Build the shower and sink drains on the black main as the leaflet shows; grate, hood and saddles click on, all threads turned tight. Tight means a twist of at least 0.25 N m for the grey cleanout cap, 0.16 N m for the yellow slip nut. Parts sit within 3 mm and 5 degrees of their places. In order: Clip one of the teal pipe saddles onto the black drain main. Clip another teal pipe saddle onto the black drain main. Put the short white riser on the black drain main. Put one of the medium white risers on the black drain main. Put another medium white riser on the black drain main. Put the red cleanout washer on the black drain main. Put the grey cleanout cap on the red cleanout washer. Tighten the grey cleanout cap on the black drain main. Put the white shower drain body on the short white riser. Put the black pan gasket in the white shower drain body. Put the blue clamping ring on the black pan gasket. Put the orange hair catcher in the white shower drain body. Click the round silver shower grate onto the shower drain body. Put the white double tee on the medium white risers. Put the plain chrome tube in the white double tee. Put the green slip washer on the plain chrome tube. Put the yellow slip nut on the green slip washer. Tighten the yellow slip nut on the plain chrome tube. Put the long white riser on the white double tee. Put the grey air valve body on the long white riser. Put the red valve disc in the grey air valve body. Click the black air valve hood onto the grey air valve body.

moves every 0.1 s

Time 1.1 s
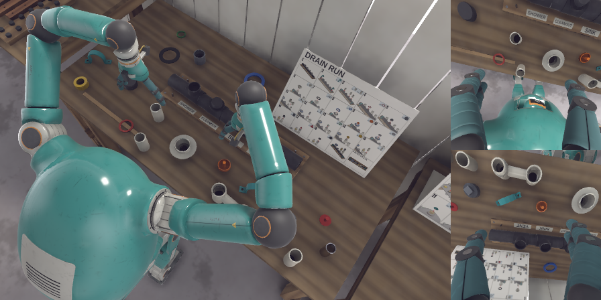C563 R515716363499600500411500546126t500425646i512574647m488574647e525671291 L435708404500600500589500454126t500575645i512426647m488426647e370669434

hold
B500502499
B500506496
B499513491
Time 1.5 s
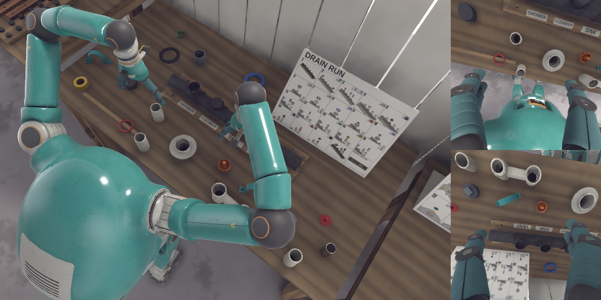C563 R514716363499600500412500547126t500425646i512574647m488574647e524671291 L434708404500600500589500453126t500575645i512426647m488426647e369669435

B499519487
B499525483
B499529480
B499532478
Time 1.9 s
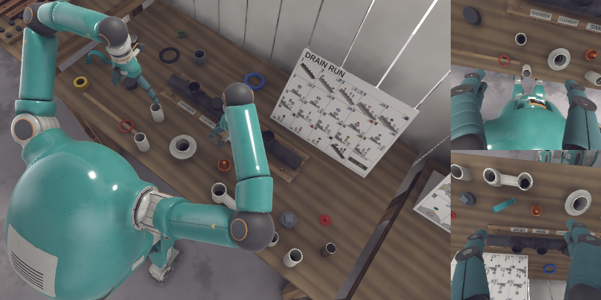C563 R506716362499600500414500552126t500425646i512574647m488574647e514671289 L428708408500600500586500449126t500575645i512426647m488426647e366669441

B499534477
B499535476
B499534477
B499533478
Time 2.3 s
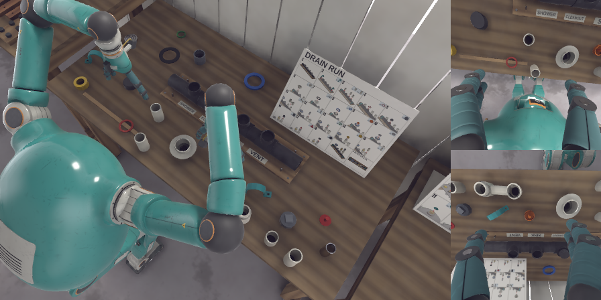C563 R495716361499600500418500558126t500425646i512574647m488574647e498671288 L421708412500600500582500443126t500575645i512426647m488426647e361669450

B499530480
B499525483
B499519486
B499514490
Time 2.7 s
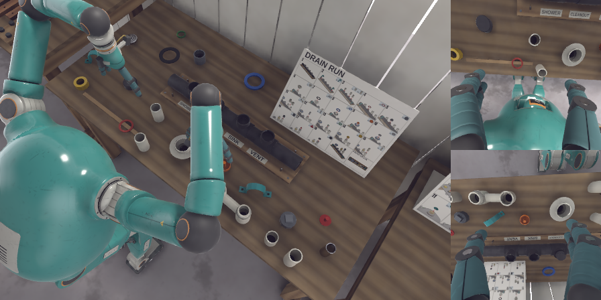C563 R488715361500600500421500562126t500425646i512574647m488574647e486671288 L417708416500600500579500439126t500575645i512426647m488426647e358669457

B499508494
hold
hold
hold
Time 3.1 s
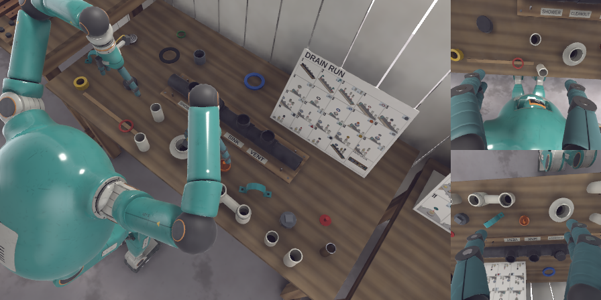C563 R488716361499600500422500562126t500425646i512574647m488574647e484671288 L416708416500600500579500438126t500575645i512426647m488426647e358669458

hold
hold
R507507497500498500500t500507500i500493500m500493500
R516514494500495500500t500512500i500488500m500488500
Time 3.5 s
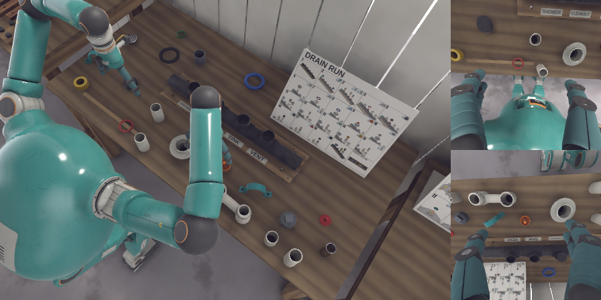C563 R489718360499600500420500560123t500429646i512569647m488569647e485672287 L416708416500600500579500438126t500575645i512426647m488426647e358669458

R524521492500492500500t500511500i500489500m500489500
R529525490500490500500t500509499i500490499m500490499e523537493
R529526490500490500500t500507500i500489500m500489500e514528491
R527525490500491499500t500506500i500489500m500489500e498506489
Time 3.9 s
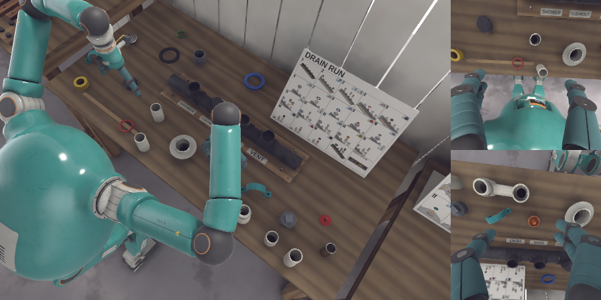C563 R501728356499600500412499548096t500442646i512555647m488555647e493685284 L416708416500600500579500438126t500575645i512426647m488426647e358670458

R526524490500491499500t500506500i500495500m500495500e490493489
R529527489500490499500t500506500i500496500m500496500e491493492
R535532488500488499500t500503500i500500499m500500499e495497495
R538534487500487499500t500509501i500489500m500489500e498500497
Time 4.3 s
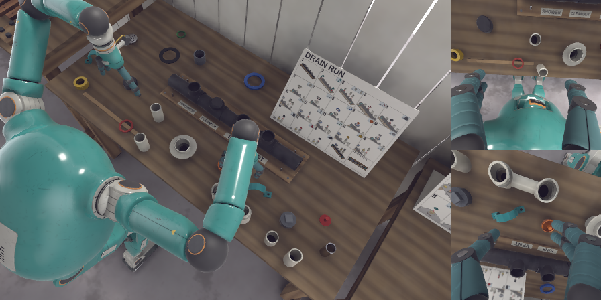C563 R512739352499600500407500536086t500447646i512550647m488550647e490683281 L416708416500600500579500438126t500575645i512426647m488426647e358669458

R538534487500487499500t500501500i500498500m500498500
R531528489500489499500t500503499i500496500m500496500
R523521491500492499500t500500499i500503500m500503500
R514513495500495499500
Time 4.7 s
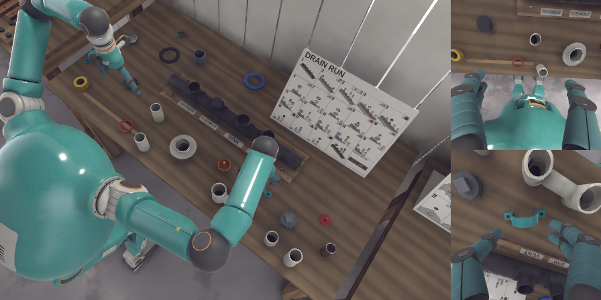C563 R527752347500600500402500519078t500451645i512546647m488546647e491685281 L416708416500600500579500438126t500575645i512426647m488426647e358669458

R505505498
hold
hold
R500501500t500501500i500499500m500499500
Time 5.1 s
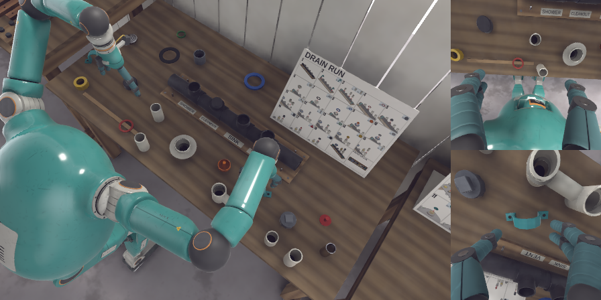C563 R527753347500600500402500518080t500451645i512548647m488548647e491685281 L416708416500600500579500438126t500575645i512426647m488426647e358669458

R499508500t500503500i500498500m500498500
R498517500t500508500i500494500m500494500
R498522500t500503500i500498500m500498500
R499523500t500498500i500501500m500501500
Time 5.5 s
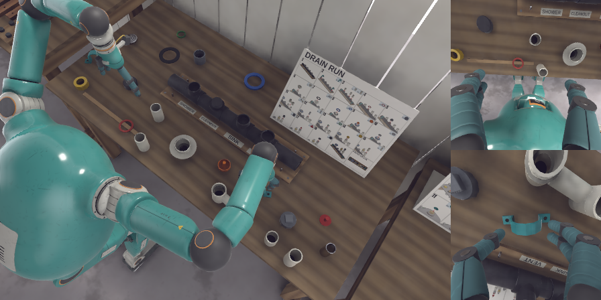C563 R526760347500600500402500518071t500456645i512544647m488544647e492686281 L416708416500600500579500438126t500575645i512426647m488426647e358669458

R500522500i500502500m500502500
R500519500
R500511500t500499500
hold
